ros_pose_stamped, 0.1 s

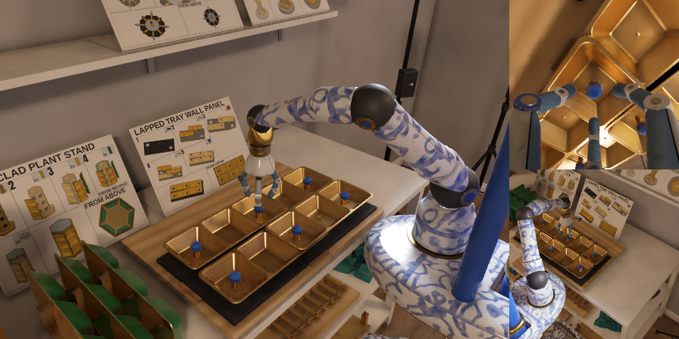R 516 218 120, 1 0 -100, -98 -18 -1, 59, tips 0 -38 147, 33 19 147, -33 19 146. Base. Camera -181 977 810, 59 -63 -50, -72 -69 1
pose: {position: {x: 0.5158, y: 0.2181, z: 0.1200}, orientation: {x: -0.769, y: 0.639, z: -0.003, w: 0.002}}
gripper: {position: 0.0594}
thumb: {thumb_x: 0.0000, thumb_y: -0.0377, thumb_z: 0.1467}
index: {index_x: 0.0328, index_y: 0.0186, index_z: 0.1468}
middle: {middle_x: -0.0325, middle_y: 0.0188, middle_z: 0.1464}
base: {forward: 0.0000, left: 0.0000, turn_left: 0.000}

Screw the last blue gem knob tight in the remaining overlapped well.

pose: {position: {x: 0.5160, y: 0.2183, z: 0.1496}, orientation: {x: -0.870, y: 0.492, z: -0.003, w: 0.002}}
thumb: {thumb_x: 0.0000, thumb_y: -0.0378, thumb_z: 0.1467}
index: {index_x: 0.0329, index_y: 0.0184, index_z: 0.1468}
middle: {middle_x: -0.0323, middle_y: 0.0192, middle_z: 0.1463}
base: {forward: 0.0000, left: 0.0001, turn_left: 0.000}
